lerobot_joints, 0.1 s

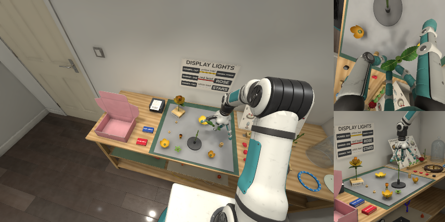R joints 0 40 99 0 40 27, 615 -3 175, 1 0 -100, 89 -45 1, 30, tips 0 -23 146, 103 -33 138, 13 19 147, -14 18 147, -102 -33 138. Torso joints 793. Base. Camera 19 205 937, 64 16 -75, 24 -97 0
{"j1.pos": 0.3, "j2.pos": 39.7, "j3.pos": 99.2, "j4.pos": -0.3, "j5.pos": 40.5, "j6.pos": 27.0, "grip.pos": 19, "thumb_x.pos": 0.0, "thumb_y.pos": -23.1, "thumb_z.pos": 146.4, "index_x.pos": 103.2, "index_y.pos": -33.5, "index_z.pos": 137.5, "middle_x.pos": 13.4, "middle_y.pos": 18.5, "middle_z.pos": 146.6, "ring_x.pos": -14.0, "ring_y.pos": 18.2, "ring_z.pos": 146.9, "little_x.pos": -101.7, "little_y.pos": -33.1, "little_z.pos": 137.6, "t1.pos": 792.8, "forward.pos": 0.0, "left.pos": 0.0, "turn_left.pos": 0.0}

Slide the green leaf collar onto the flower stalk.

{"j1.pos": -3.1, "j2.pos": 34.5, "j3.pos": 103.6, "j4.pos": -0.1, "j5.pos": 41.5, "j6.pos": 21.3, "grip.pos": 10, "thumb_x.pos": 0.0, "thumb_y.pos": -20.0, "thumb_z.pos": 145.3, "index_x.pos": 106.7, "index_y.pos": -34.5, "index_z.pos": 134.6, "middle_x.pos": 11.6, "middle_y.pos": 15.8, "middle_z.pos": 145.9, "ring_x.pos": -12.4, "ring_y.pos": 15.4, "ring_z.pos": 145.8, "little_x.pos": -101.3, "little_y.pos": -33.0, "little_z.pos": 137.9, "t1.pos": 792.8, "forward.pos": -0.2, "left.pos": -0.1, "turn_left.pos": 0.0}
